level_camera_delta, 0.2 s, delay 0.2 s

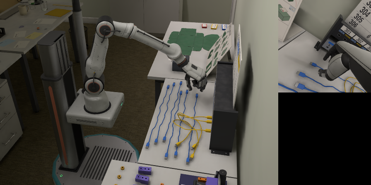R 315 1066 1644, 4 100 4, 96 -2 -26, 27, tips 21 33 177, 22 100 178, 9 62 105, -14 57 93, -31 55 84. Base. Camera 1144, -2 55 83, 100 3 0

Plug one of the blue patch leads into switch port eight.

R509521506500496500500t500501500i499499500m500500500r500500500l500500500
